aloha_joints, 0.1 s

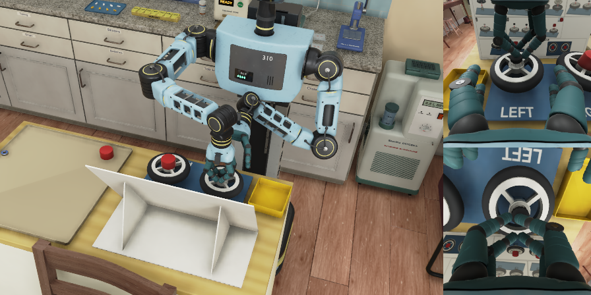R joints 86 15 -85 83 -94 94 153, 480 -7 108, -1 0 -100, -10 100 0, 2, tips 19 -15 130, 19 4 125, -19 9 128, -19 -7 128. L joints 17 14 -77 130 -47 -97 153, 387 -5 108, 93 -1 -37, -1 -100 0, 112, tips 19 66 131, 19 -66 131, -19 -66 131, -19 66 131. Torso joints 690. Base. Camera 1495 289 1112, -73 -21 -64, -31 95 4
[0.305, 0.251, -1.341, 2.264, -0.813, -1.702, 2.671, 1.00, 0.019, 0.066, 0.131, 0.019, -0.066, 0.131, -0.019, -0.066, 0.131, -0.019, 0.066, 0.131, 1.496, 0.256, -1.476, 1.455, -1.646, 1.637, 2.668, 0.02, 0.019, -0.015, 0.130, 0.019, 0.004, 0.125, -0.019, 0.009, 0.128, -0.019, -0.007, 0.128, 0.690, 0.000, 0.000, 0.000]

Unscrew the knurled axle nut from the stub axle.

[0.305, 0.251, -1.340, 2.265, -0.812, -1.702, 2.670, 1.00, 0.019, 0.066, 0.131, 0.019, -0.066, 0.131, -0.019, -0.066, 0.131, -0.019, 0.066, 0.131, 1.502, 0.230, -1.494, 1.450, -1.646, 1.623, 2.114, 0.00, 0.019, -0.006, 0.127, 0.019, -0.001, 0.125, -0.019, 0.001, 0.125, -0.019, 0.002, 0.125, 0.690, 0.000, 0.000, 0.000]
